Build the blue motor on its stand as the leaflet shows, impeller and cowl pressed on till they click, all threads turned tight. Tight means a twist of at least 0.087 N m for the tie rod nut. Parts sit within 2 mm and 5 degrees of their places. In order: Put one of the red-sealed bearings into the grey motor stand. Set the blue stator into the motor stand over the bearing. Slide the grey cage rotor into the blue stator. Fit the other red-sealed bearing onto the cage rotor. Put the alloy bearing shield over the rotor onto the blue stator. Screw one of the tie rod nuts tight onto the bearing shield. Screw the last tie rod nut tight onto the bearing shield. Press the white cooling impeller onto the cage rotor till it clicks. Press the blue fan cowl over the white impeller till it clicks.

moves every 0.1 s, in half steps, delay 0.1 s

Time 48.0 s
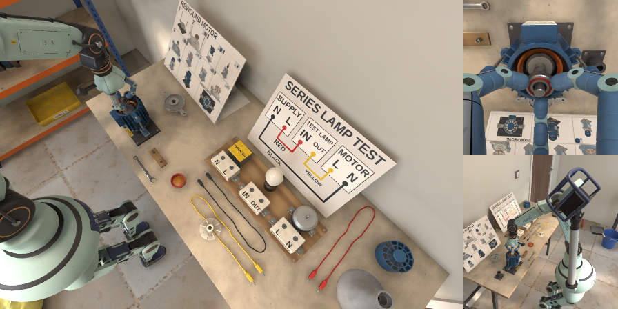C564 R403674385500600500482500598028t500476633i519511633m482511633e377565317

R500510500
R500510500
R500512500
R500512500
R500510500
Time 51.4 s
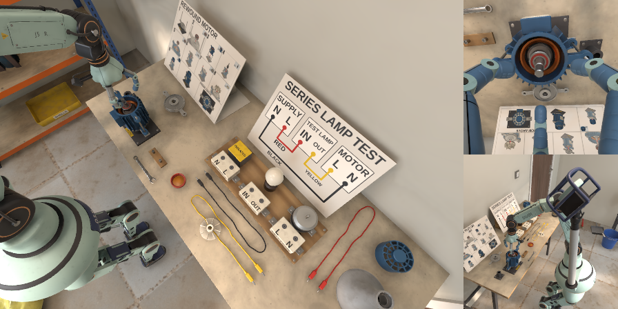C564 R407664388500600500501500600094t500447646i549528646m452528646e377564316

R582504571500572500500
R588528575502576499500t500496500
R586550571502574499500
R579566565501568497500
R563588553501550497500
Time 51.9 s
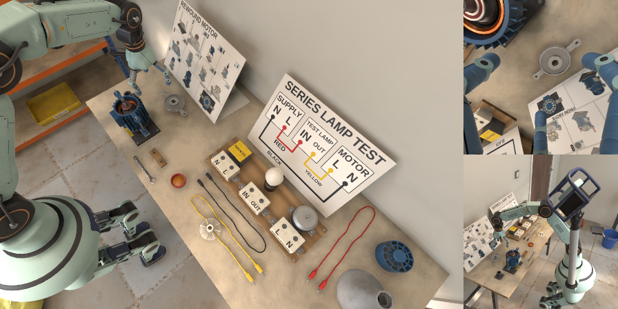C564 R430672407499600499565501576108t500438647i554531647m447531647e391582336

R543606538504532498500
R522608521504516498500
R507596506
R500572500
R497548499
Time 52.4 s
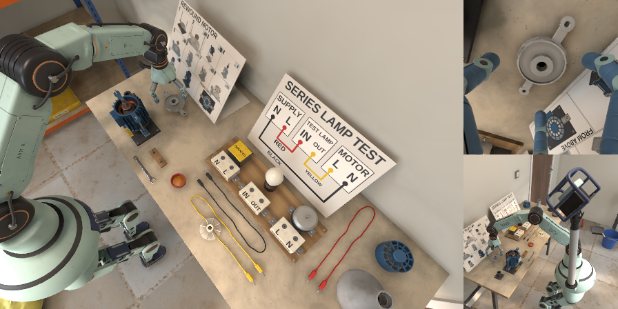C564 R436698413500600500575500566108t500438647i554531647m447531647e397596346

R497524499
hold
R500500500500500500500
hold
R501502502
R503512501500502500500
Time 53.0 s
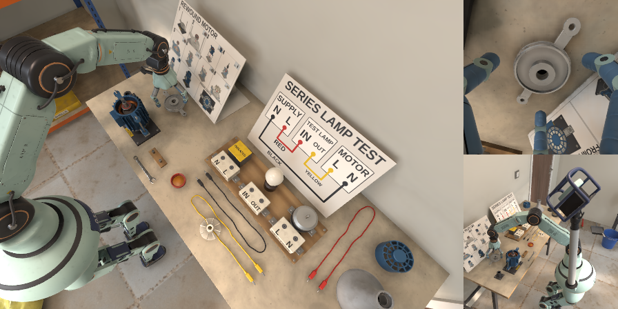C564 R436701413500600500575500566108t500438647i554531647m447531647e398597347

R505522502
R505532502500502500500
R503538501
R500532500
R500520500
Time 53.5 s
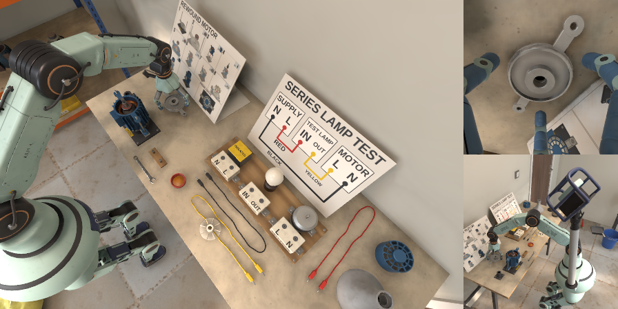C564 R436708413500600500576500565108t500438647i554531647m447531647e400601349

R500510500
hold
hold
hold
Rt500507500i496498500m504498500
R499498498
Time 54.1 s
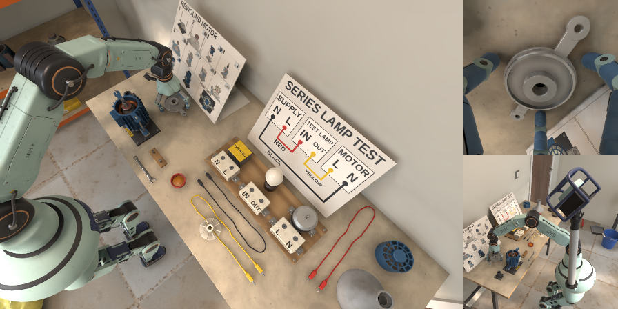C564 R436710413500600500576500565103t500442647i552530647m448530647e400602349

Ri496498500m504498500
Rt500501500i496497500m504498500
Ri496497500m504497500
Rt500496500i496498500m504497500
Ri495498500m504497500
Ri496498500m504498500
Ri499500500m500501500
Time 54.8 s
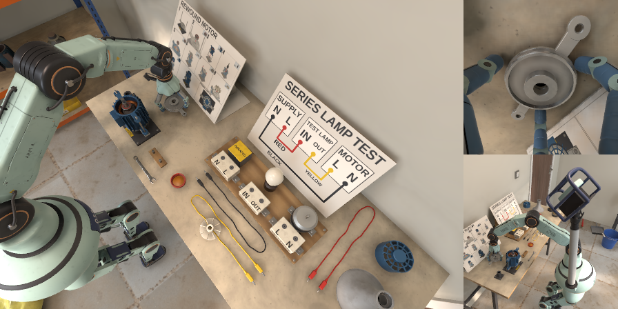C564 R436710413500600500576500565093t500441647i545526647m454526647e400602349

Rt500512500i487493499m513493499
Rt500528496i469482492m531483492
Rt500540490i454474480m546474480
Rt500541488i454473477m547473477
Ri457474478m544473478
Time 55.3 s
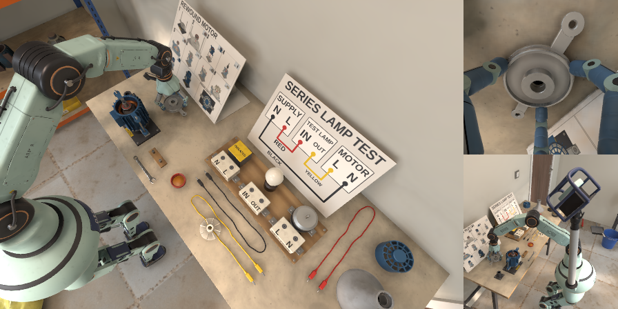C564 R436710413500600500576500565079t500449646i539524646m460525646e400602349

R500494500i456473478m544471478
R500478500t500539489i456473477m544471477
R501448502
R500420500
R500398500
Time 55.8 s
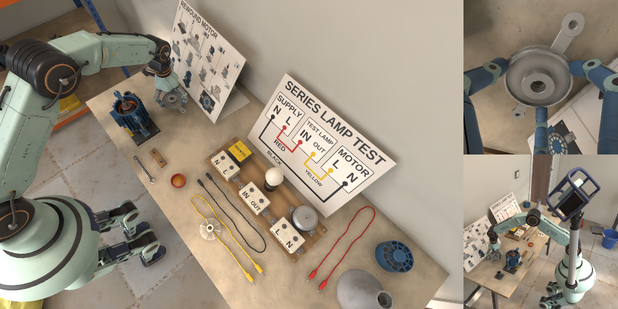C564 R436699413500600500576500565079t500449646i539523646m460525646e398596346

R500386500
R492382492
R478384479
R456402465
R434426446m544470477
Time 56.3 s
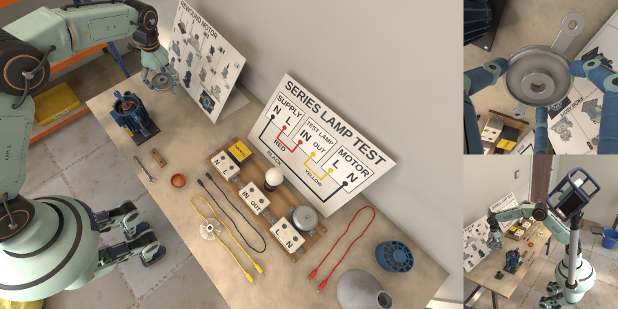C564 R431669409500600501576500565079t500449646i539523646m460525646e391581336

R419450431
R409470424
R412484425
R422496432
R440504448
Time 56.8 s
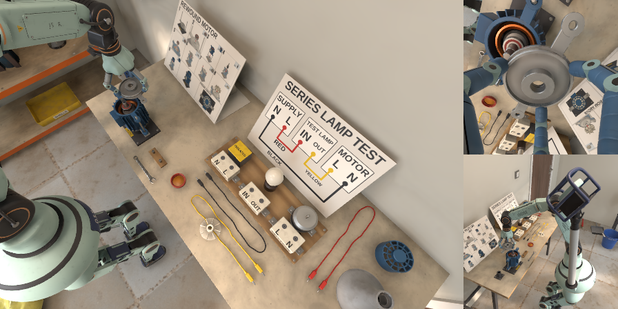C564 R407662388501600501576499565079t500449646i538523646m460524646e377564316

R459508466
R477508482
Ri457472477m544469477
R499500498
hold
hold
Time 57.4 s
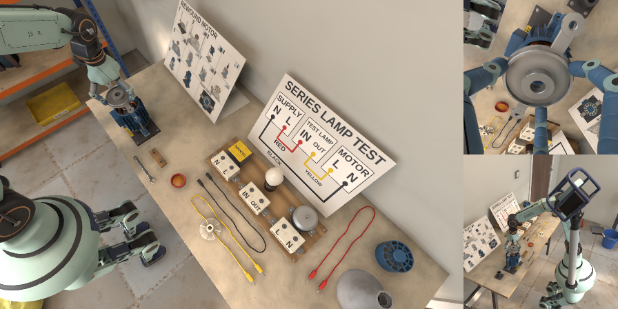C564 R403663384500600500576500565079t500449646i538523646m460524646e375562312

R503514503498504501500
R505526506498506501500
R504532505498506501500
R501530502
R500518500
